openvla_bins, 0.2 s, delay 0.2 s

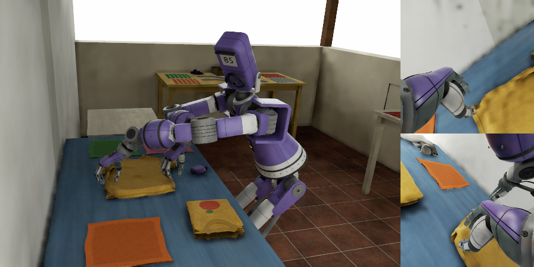R -113 176 1564, -5 94 32, -80 16 -58, 36, tips 15 21 125, 21 72 125, 4 72 125, -12 73 122. L -376 190 1485, -8 95 31, 97 0 25, 36, tips 15 -22 125, 21 -72 125, 4 -73 125, -12 -73 122. Base. Camera 1560, 5 -94 -32

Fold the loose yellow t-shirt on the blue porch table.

128 128 128 128 128 128 95 128 128 128 128 128 128 128 128 128 128 128 128 128 129 128 128 127 127 95 128 128 128 128 128 128 128 128 128 128 128 128 128 128 128
